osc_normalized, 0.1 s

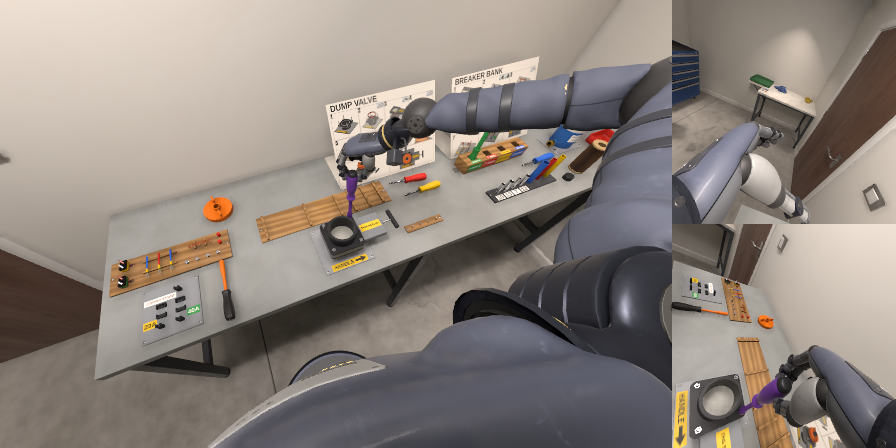R 524 -243 1127, 3 8 -100, 70 71 8, 19, tips 13 30 124, 24 66 126, 6 62 124, -11 43 56, -22 42 51. L 398 404 1463, 74 40 -54, 48 -88 0, 96, tips 15 12 123, 21 -106 124, 4 -106 125, -13 -107 122, -28 -104 102. Base. Head -22 57. Camera 115 -26 1615, 50 -21 -84, -38 -92 0

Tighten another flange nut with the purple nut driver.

[0.002, 0.000, 0.000, -0.002, 0.000, 0.187, 0.91, 0.002, 0.011, -0.004, -0.005, -0.008, -0.002, 0.001, -0.011, 0.000, 0.000, 0.000, 0.000, 0.000, 0.000, 0.000, 0.000, 0.000, 0.000, 0.000, 0.000, 0.000, -1.00, 0.000, 0.000, 0.000, 0.000, 0.000, 0.000, 0.000, 0.000, 0.000, 0.000, 0.000, 0.000, 0.000, 0.000, 0.000, 0.000, 0.000, 0.000, 0.000, 0.000]
